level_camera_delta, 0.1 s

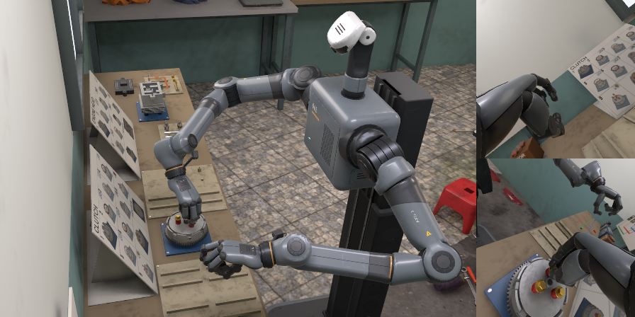R -104 1062 1261, 3 100 -4, 53 -5 -85, 4, tips 15 36 123, 24 54 125, 6 59 125, -13 41 62. L -34 956 937, -66 75 -4, 75 66 5, 13, tips 17 -26 108, 26 -67 110, 6 -44 75, -13 -40 67. Base. Camera 1154, 2 55 83, 100 -4 0

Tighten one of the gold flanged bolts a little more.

R500502500500544500496t504514496i500494498m500489496r500501499 L499501500500500500500t500500500i500500500m500500500r500500499 B500500500
